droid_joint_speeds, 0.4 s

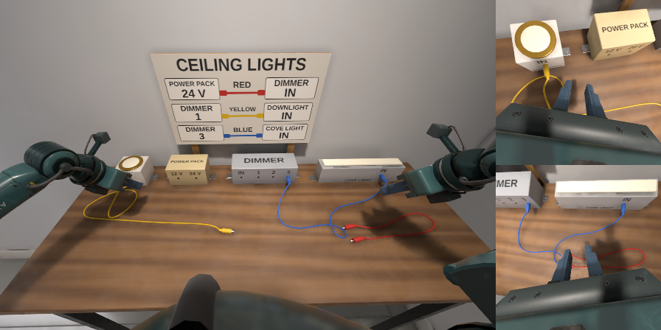R joints 54 113 -67 133 -99 45 23, 347 -419 155, 50 5 -86, 10 -100 0, 26. L joints 52 51 -54 98 -115 66 5, 560 231 90, 44 -28 -85, -55 -83 -1, 26. Torso joints 378. Base. Head -12 42. Camera 111 -17 512, 73 -15 -67, -20 -98 0

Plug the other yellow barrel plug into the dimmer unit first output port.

[0.00, 0.00, 0.00, 0.00, 0.00, 0.00, 0.00, 0.77, 0.01, -0.02, -0.03, 0.22, 0.29, 0.06, -0.50, 0.77, 0.000, 0.000, 0.000, 0.000, 0.00, 0.00]
